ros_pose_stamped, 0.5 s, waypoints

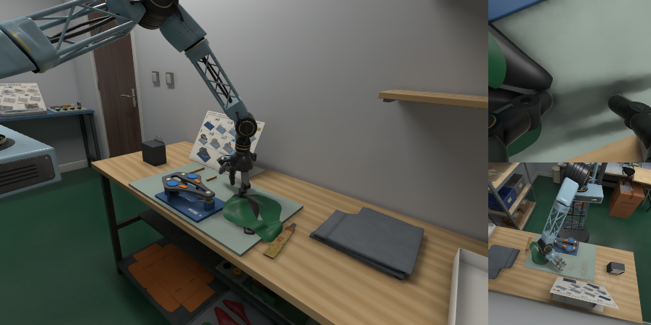R 750 -208 40, 5 11 -99, 51 85 12, 63, tips 0 -31 176, 30 124 157, 0 55 178, -30 125 157. Base. Camera -36 -726 514, 79 50 -36, 55 -84 4
pose: {position: {x: 0.7501, y: -0.2076, z: 0.0400}, orientation: {x: 0.265, y: 0.962, z: 0.062, w: 0.011}}
gripper: {position: 0.0625}
thumb: {thumb_x: 0.0000, thumb_y: -0.0313, thumb_z: 0.1762}
index: {index_x: 0.0303, index_y: 0.1239, index_z: 0.1574}
middle: {middle_x: 0.0000, middle_y: 0.0545, middle_z: 0.1782}
ring: {ring_x: -0.0303, ring_y: 0.1246, ring_z: 0.1571}
base: {forward: 0.0000, left: 0.0000, turn_left: 0.000}

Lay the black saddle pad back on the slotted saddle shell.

pose: {position: {x: 0.7683, y: -0.2394, z: 0.0373}, orientation: {x: 0.300, y: 0.952, z: 0.064, w: 0.014}}
gripper: {position: 0.0577}
thumb: {thumb_x: 0.0000, thumb_y: -0.0276, thumb_z: 0.1773}
index: {index_x: 0.0303, index_y: 0.1240, index_z: 0.1571}
middle: {middle_x: 0.0000, middle_y: 0.0546, middle_z: 0.1783}
ring: {ring_x: -0.0303, ring_y: 0.1237, ring_z: 0.1576}
base: {forward: 0.0000, left: 0.0000, turn_left: -0.001}
